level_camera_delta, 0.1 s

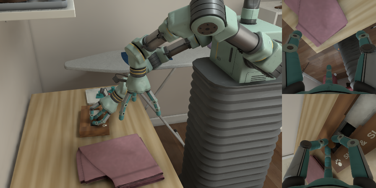R -226 728 1057, -70 71 -11, 70 71 11, 17, tips 0 -11 143, 18 6 146, -18 6 146. L -8 549 868, 0 100 0, -21 0 98, 142, tips 0 82 147, 71 -41 147, -71 -41 147. Base. Camera 1568, 0 49 87, 100 -1 0

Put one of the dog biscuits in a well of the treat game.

R500500500500500500492t500495501i494501497m506500497 L500500500500500500500 B500500500
